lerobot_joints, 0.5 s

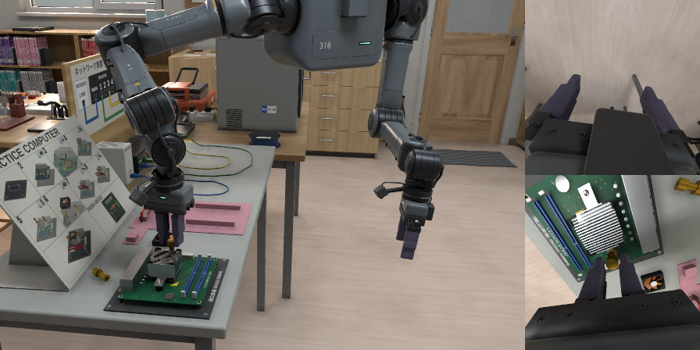R joints -57 67 37 107 -73 -18 -46, 227 -559 863, 0 0 -100, -73 -68 0, 23. L joints 1 -7 -28 90 -6 -91 84, 389 -17 779, 1 -12 -99, 77 -63 9, 94. Torso joints 479. Base. Camera 1086 -823 1360, -81 46 -37, 49 87 1
{"right_j1.pos": -56.5, "right_j2.pos": 67.0, "right_j3.pos": 36.8, "right_j4.pos": 106.7, "right_j5.pos": -72.6, "right_j6.pos": -18.2, "right_j7.pos": -46.1, "right_grip.pos": 25, "left_j1.pos": 0.9, "left_j2.pos": -7.4, "left_j3.pos": -28.2, "left_j4.pos": 90.2, "left_j5.pos": -5.8, "left_j6.pos": -90.7, "left_j7.pos": 84.3, "left_grip.pos": 100, "t1.pos": 478.9, "forward.pos": 0.0, "left.pos": 0.0, "turn_left.pos": 0.0}

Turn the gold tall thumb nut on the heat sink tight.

{"right_j1.pos": -56.7, "right_j2.pos": 66.8, "right_j3.pos": 37.2, "right_j4.pos": 106.9, "right_j5.pos": -72.7, "right_j6.pos": -18.3, "right_j7.pos": -108.5, "right_grip.pos": 25, "left_j1.pos": 0.9, "left_j2.pos": -7.4, "left_j3.pos": -28.2, "left_j4.pos": 90.4, "left_j5.pos": -5.8, "left_j6.pos": -90.8, "left_j7.pos": 84.3, "left_grip.pos": 100, "t1.pos": 478.0, "forward.pos": 0.1, "left.pos": -0.1, "turn_left.pos": 0.0}
